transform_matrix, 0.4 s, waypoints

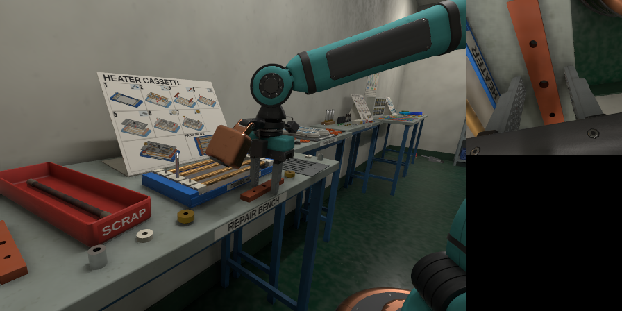R 305 394 14, 0 -1 -100, -88 -47 0, 44. Camera -136 673 217, 89 -39 -25, -40 -92 3
matrix: 0.467 -0.884 0.001 0.305 -0.884 -0.467 -0.008 0.394 0.008 0.003 -1.000 0.014; gripper: 0.044

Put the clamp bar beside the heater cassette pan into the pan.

matrix: 0.467 -0.884 0.002 0.305 -0.884 -0.467 -0.007 0.394 0.007 0.002 -1.000 0.013; gripper: 0.004
